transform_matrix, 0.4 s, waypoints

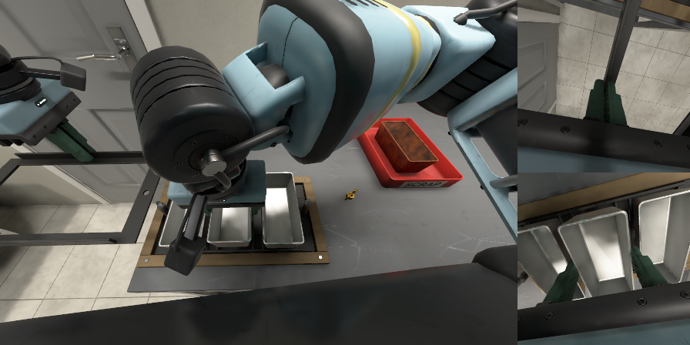R 349 26 80, 13 -1 -99, 8 100 0, 69. L 477 303 118, 1 0 -100, -100 8 -1, 4. Base. Head -6 53. Camera 212 -8 363, 59 -6 -80, -11 -99 0
right matrix: -0.988 0.076 0.132 0.349 0.076 0.997 -0.009 0.026 -0.132 0.001 -0.991 0.080; gripper: 0.069
left matrix: -0.084 -0.996 0.005 0.477 -0.996 0.084 -0.004 0.303 0.004 -0.006 -1.000 0.118; gripper: 0.004
base: 0.000 0.000 0.000
head: -0.106 0.929

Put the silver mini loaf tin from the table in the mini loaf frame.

right matrix: -0.988 0.077 0.134 0.350 0.076 0.997 -0.008 0.025 -0.134 0.002 -0.991 0.074; gripper: 0.065
left matrix: -0.084 -0.996 -0.002 0.476 -0.996 0.084 -0.004 0.303 0.004 0.001 -1.000 0.119; gripper: 0.000
head: -0.104 0.929
